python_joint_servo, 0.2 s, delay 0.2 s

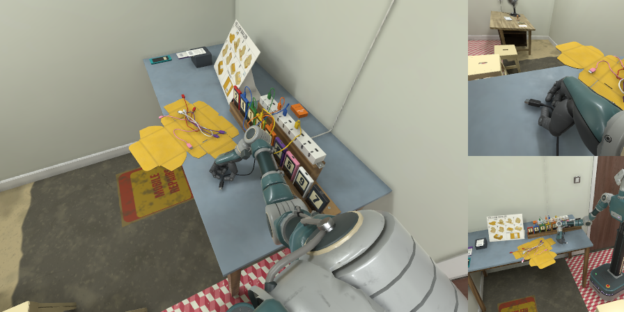R joints 21 19 24 61 52 -92 -56, 497 -309 801, -25 36 -90, 82 57 0, 4, tips 17 33 106, 18 61 108, 6 43 74, -10 40 65, -21 39 60. Torso joints 792. Base. Head -39 50. Camera 112 -53 1509, 49 -40 -77, -63 -77 0
arm.servo_j([0.364, 0.338, 0.422, 1.065, 0.904, -1.604, -0.972])
arm.gripper.move(0.004)
arm.move_thumb(0.017, 0.033, 0.106)
arm.move_index(0.018, 0.061, 0.108)
arm.move_middle(0.006, 0.043, 0.074)
arm.move_ring(-0.010, 0.040, 0.065)
arm.move_little(-0.021, 0.039, 0.060)
torso.move(0.792)
base.move(0.000, 0.000, 0.000)
head.move(-0.688, 0.878)

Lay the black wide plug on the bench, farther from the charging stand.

arm.servo_j([0.380, 0.346, 0.408, 1.032, 0.915, -1.620, -1.012])
arm.gripper.move(0.008)
arm.move_thumb(0.017, 0.031, 0.107)
arm.move_index(0.017, 0.064, 0.108)
arm.move_ring(-0.010, 0.040, 0.066)
